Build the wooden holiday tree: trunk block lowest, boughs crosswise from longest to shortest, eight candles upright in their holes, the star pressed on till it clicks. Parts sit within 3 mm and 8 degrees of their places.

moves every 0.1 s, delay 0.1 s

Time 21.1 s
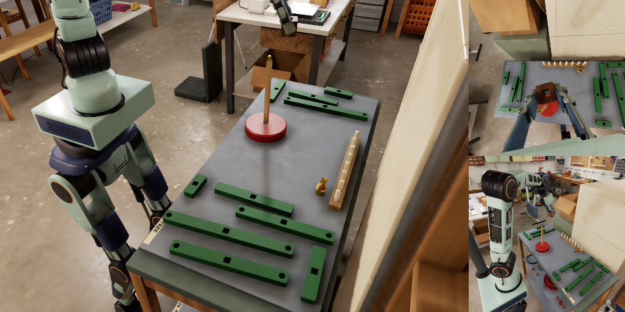C540 R532575477546588494486500401039e416501459

R491512518500508500500
R488517523500510500500
R485522526500511500500
R484526527500511500500
R486526521501509500500
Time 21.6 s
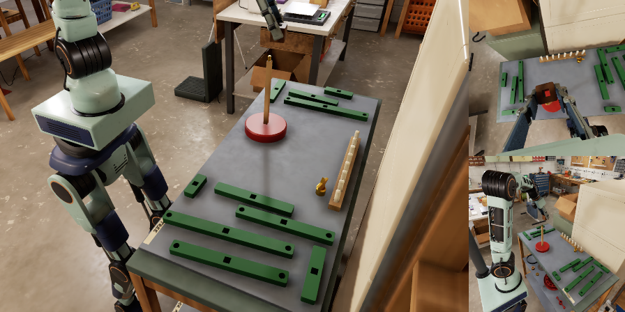C540 R526585489545588485468500405039e419502461

R490524514501506500500
R494519507
R497513503500501501500
R499507501
hold
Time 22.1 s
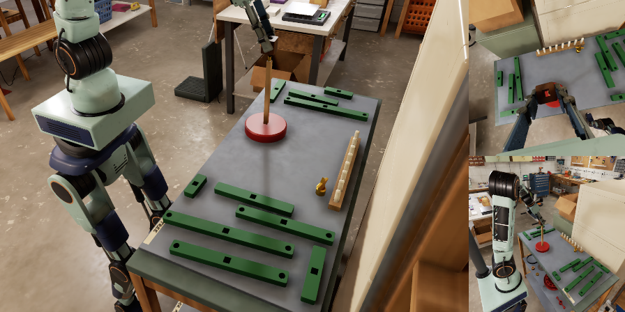C540 R523594493543588482463500407039e423503461

R500500500
hold
hold
hold
R501506497500502499500
R501512495500503499500
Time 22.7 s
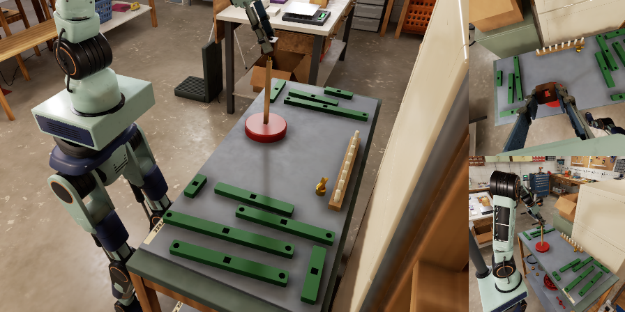C540 R523594493543588482462500407039e424503460

R501517496
R500519499
R499525500
R499532500
R500542500e527510493
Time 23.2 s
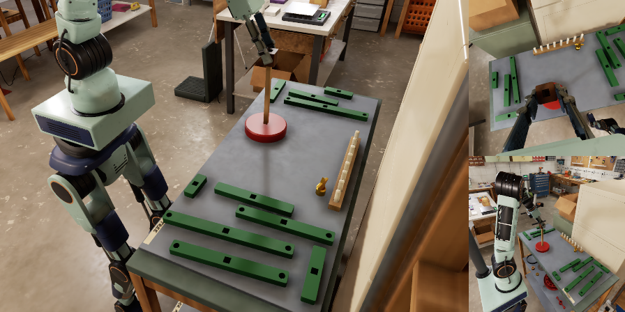C540 R523605492544588481460500408039e430505459

R500549500e533514493
R499553500e535516497
R499553501e535518501
R499554500e537520503
R499552500e536522504
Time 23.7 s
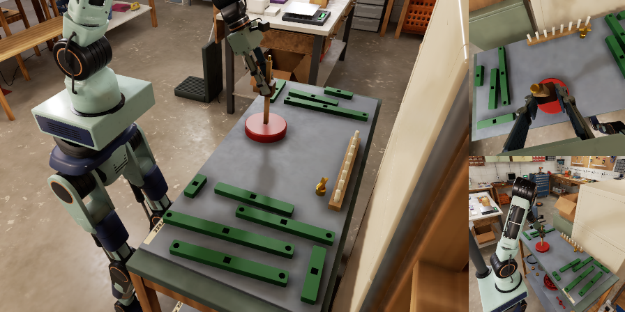C540 R523633492544588481460500408039e450514458

R498546500
R498538501
R498528500500500501500
R498518500500500501515
R498509500
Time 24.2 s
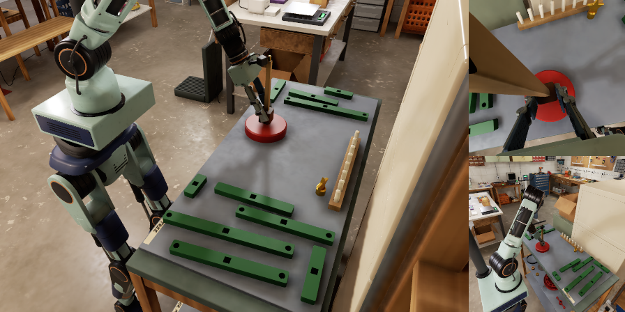C540 R524653492544588480460500408039e463523460

R498502501501500501500
R500499500
hold
hold
hold
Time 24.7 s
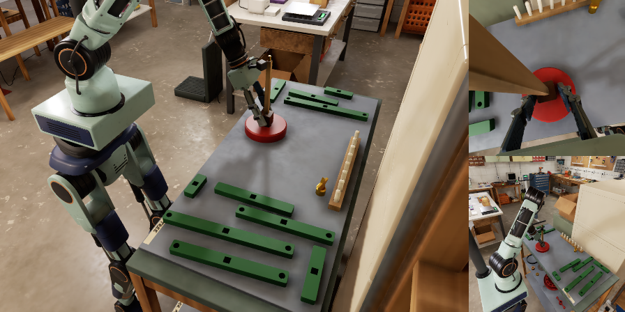C540 R523655492543588481460500408054e463524460

R497490502
R491480503
R480473504
R472472500499499500500
R473475484
